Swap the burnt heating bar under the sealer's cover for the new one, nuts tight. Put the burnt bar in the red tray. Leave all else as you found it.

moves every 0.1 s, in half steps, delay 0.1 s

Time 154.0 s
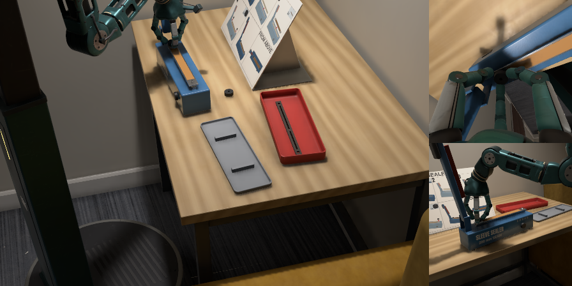C537 R457733689501600507431506427028t500477651i518510651m481511651e409689618

Rm498501501
Ri501501501
hold
hold
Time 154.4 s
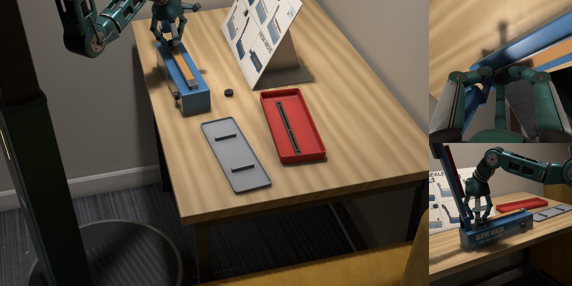C537 R457733689503600508433508426035t500474652i523513653m478513652e408689617

hold
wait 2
Rt500505500i495497500m505497500
hold
R498500501501502502500t500505500i495497500
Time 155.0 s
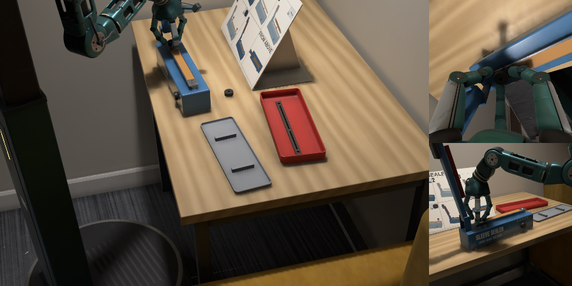C537 R457733689503600508433508426031t500477652i521512653m479512653e408689617

R500500500501504502500t500505500i495497500m501500500
R500500500501516502500t500505500i499499499
R500500500501530502500t500501500i498499499m502499499
R500500500501538502500t500513494i482490490m520489490
